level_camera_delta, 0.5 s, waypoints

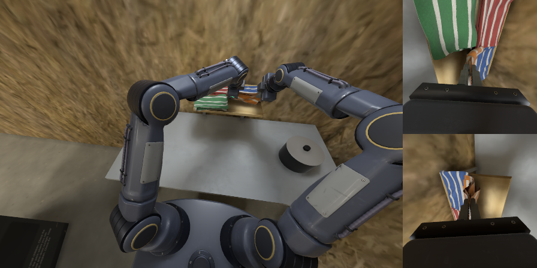R 288 411 569, -4 80 60, -11 59 -80, 4. L 162 408 587, 20 79 57, 11 -60 79, 6. Base. Head 8 52. Camera 790, 0 79 61, 100 0 0

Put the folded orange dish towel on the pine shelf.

R500509494498500500496 L500510494498500500499 B500500500 E499500
